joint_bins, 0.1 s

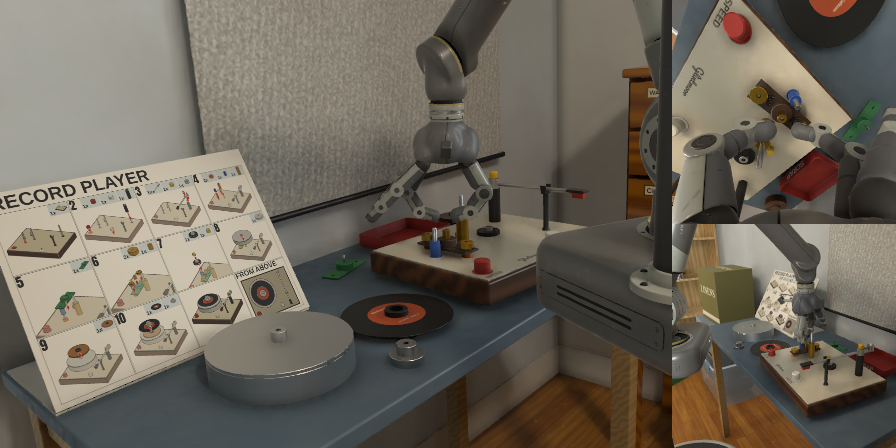R joints 5 17 19 119 -18 50 -57, 507 105 110, 3 5 -100, 50 86 6, 17, tips 0 -21 158, 30 125 157, 0 19 160, -30 124 157. Torso joints 629. Base. Camera -485 604 390, 93 -28 -24, -31 -95 -9

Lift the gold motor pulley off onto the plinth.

128 130 128 129 128 125 130 25 128 130 128 128 128 128 128 127 128 128 128 128 128 128 128 128
